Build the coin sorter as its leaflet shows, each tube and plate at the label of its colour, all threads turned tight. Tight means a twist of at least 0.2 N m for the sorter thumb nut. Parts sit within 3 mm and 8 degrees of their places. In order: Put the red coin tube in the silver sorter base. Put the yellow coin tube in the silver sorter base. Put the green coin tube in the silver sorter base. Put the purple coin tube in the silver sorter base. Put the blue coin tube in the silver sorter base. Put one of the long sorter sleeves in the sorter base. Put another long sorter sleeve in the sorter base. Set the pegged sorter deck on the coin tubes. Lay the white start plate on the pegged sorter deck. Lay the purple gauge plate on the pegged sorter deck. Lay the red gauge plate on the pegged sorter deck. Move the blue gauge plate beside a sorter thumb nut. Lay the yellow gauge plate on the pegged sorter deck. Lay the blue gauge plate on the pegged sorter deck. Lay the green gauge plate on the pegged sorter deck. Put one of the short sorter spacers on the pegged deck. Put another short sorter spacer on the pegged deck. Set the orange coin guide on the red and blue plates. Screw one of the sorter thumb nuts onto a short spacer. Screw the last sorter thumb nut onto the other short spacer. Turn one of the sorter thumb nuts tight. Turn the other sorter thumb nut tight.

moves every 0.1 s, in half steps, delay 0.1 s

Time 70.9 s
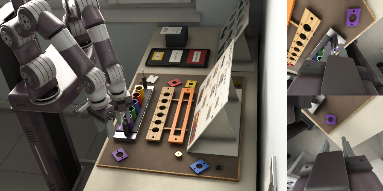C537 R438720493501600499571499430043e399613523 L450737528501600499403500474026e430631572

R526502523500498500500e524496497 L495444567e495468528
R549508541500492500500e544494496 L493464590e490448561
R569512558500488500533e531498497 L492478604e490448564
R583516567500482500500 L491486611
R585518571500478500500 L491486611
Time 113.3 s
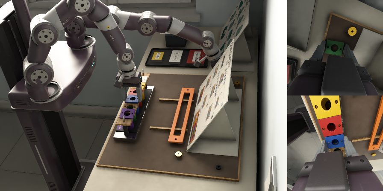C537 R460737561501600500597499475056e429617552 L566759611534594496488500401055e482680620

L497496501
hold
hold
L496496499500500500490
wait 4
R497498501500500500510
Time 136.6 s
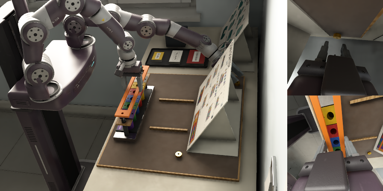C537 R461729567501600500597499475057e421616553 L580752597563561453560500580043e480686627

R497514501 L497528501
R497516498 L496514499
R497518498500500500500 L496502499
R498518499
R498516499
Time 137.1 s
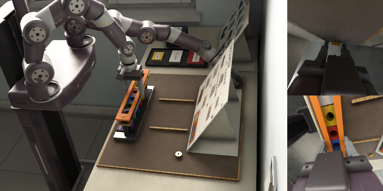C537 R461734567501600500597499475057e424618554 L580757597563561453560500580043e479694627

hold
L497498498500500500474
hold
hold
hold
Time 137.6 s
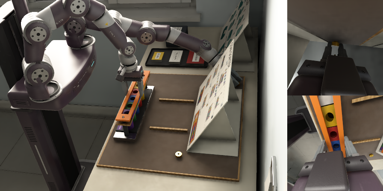C537 R462734567500600499597499475057e425619554 L580757597563561452560500580024e479695627

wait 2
R497500498 L493484503500500500490
R497496498 L486474510
R496494499 L465476529500502500500
L438486547500504500500
R496496499501500498500e498500499 L415490553500506500500e453452533
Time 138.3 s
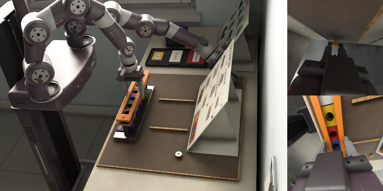C537 R462734567501600500597499475057e424619554 L575754602563561452560500580024e478687629

L399494547500510500500
R498504499 L390496529500510500500
R498510499 L384500510501510503500
R498508499 L382498501501510503500
L384498500499512502500
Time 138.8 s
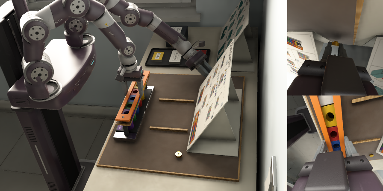C537 R461735567501600499597499475057e424619554 L548753610560561448566499575024e463674635

L393498499499510502500
L406500498499508502500
L436508497
L468516497
R498508499503500499500 L489512498
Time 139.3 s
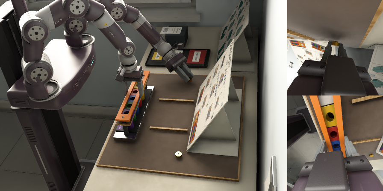C537 R461735567501600499597499475057e425620554 L525754611557561445570500571024e449666636

hold
hold
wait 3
L501498498
hold
hold
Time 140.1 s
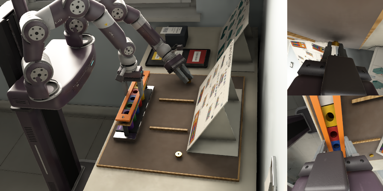C537 R461735567501600499597499475057e424620554 L525755611556561444570500571024e449666636

hold
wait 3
R497500498 L500500500507500505500
R497496498e498500496 L502500501512500511500e519474494
R497494498e497496498 L500500500517500517500e517480497
R498494499503500499500 L496498499521500522500
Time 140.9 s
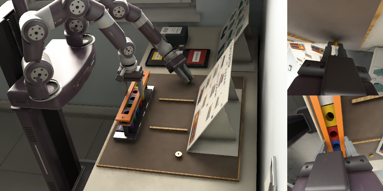C537 R461734566501600500597499475057e424619554 L525756611553567448570500571024e451664636

L496496499522500520500
L497496501516500516500
R498502499 L500498500509500508500
R500504500 L498498499
hold
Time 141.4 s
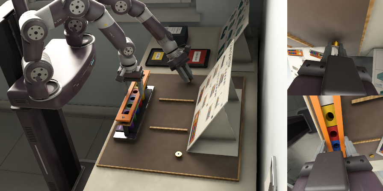C537 R462734566501600500597499475057e424619554 L525756611542580458570500571024e456657632

R497502501
R494502501
hold
R494500498
R495500497
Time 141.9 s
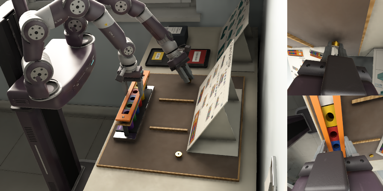C537 R461734567501600500597499475057e424619554 L525756611542580458570500571024e456657632

R496500495
R498500496
R499500497
R501502498
R499504497
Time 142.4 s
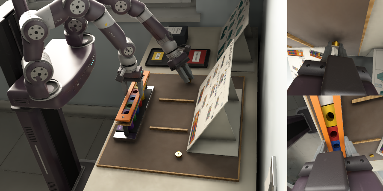C537 R461734566501600500597500475057e424619553 L525756611543580458570500571024e456657632

R498506499
R496506499
hold
hold
hold
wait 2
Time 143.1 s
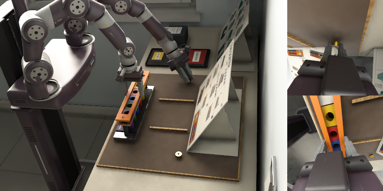C537 R461735566501600500597499475057e424619554 L525756611542580458570500571024e456657632

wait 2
R497500498 L498502499
R497496498 L497504501
R497494498501500498500 L496504499
R498494499 L497504498
R498496499501500498500
R498498499
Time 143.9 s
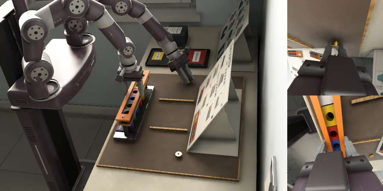C537 R461734566501600500597499475057e424619553 L525758611542580458570500571024e456658633

R501502498
R501504498
R499502502
R498502503
R494500501
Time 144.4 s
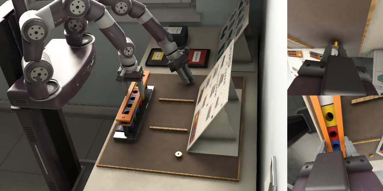C537 R462734567501600500597499475057e424619554 L525758611542580458570500571024e456658633

R493500500
R494500498
R496500495
hold
R499500494
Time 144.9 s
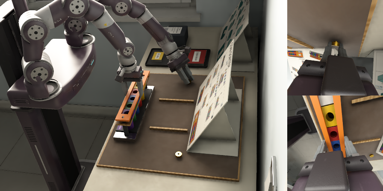C537 R461734567502600500597498475057e424619553 L525758611542580458570500571024e456658633

R501500496
R502502497
R499504497
R496506499
R496508499
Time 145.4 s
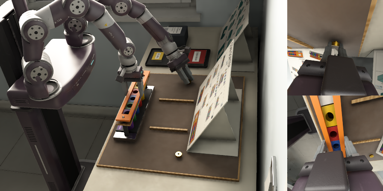C537 R462735566501600501597499475057e424619553 L525758611543580458570500571024e456658632

hold
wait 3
R497500498
R497496498
R497494498
R498494499503500499500
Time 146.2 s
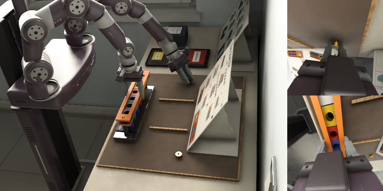C537 R461734566502600501597499475057e424619553 L525758611542580458570500571024e456658633

R498496499
hold
R500502500
R501504498
R499502502
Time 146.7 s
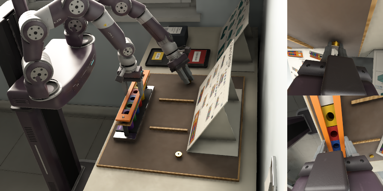C537 R462734566501600502597499475057e424619553 L525758611542580458570500571024e456658632

R498502503
R496500502
R493500500
R492500497
R493500495
